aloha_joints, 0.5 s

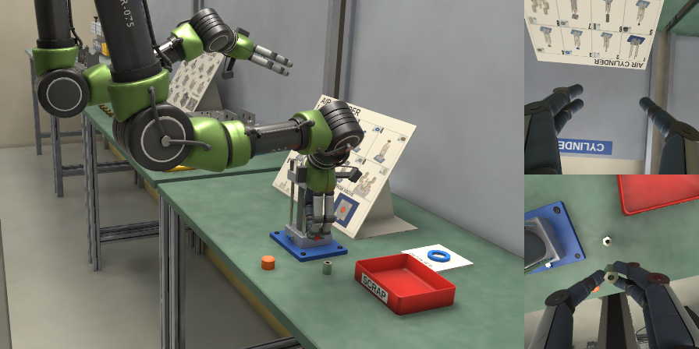R joints -3 6 87 39 -84 102, 512 -129 102, -1 0 -100, -17 -98 0, 9, tips 0 -17 145, 12 10 147, -12 8 146. L joints -2 -4 122 -49 -63 -61, 617 278 373, 92 0 -40, 0 100 1, 80, tips 0 49 146, 12 -48 147, -12 -48 147. Torso joints 833. Base. Camera -94 -1102 569, 42 85 -30, 90 -43 4
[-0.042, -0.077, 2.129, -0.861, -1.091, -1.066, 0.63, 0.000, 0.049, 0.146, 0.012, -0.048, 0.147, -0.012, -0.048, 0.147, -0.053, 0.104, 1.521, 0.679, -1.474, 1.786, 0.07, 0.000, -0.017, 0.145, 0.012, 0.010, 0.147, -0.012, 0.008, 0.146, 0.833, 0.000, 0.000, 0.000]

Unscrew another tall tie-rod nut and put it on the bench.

[-0.042, -0.078, 2.130, -0.861, -1.091, -1.066, 0.63, 0.000, 0.049, 0.146, 0.012, -0.048, 0.147, -0.012, -0.048, 0.147, -0.048, 0.124, 1.253, 0.714, -1.282, 1.616, 0.00, 0.000, -0.009, 0.142, 0.012, 0.001, 0.143, -0.012, 0.003, 0.145, 0.833, 0.000, 0.000, 0.000]
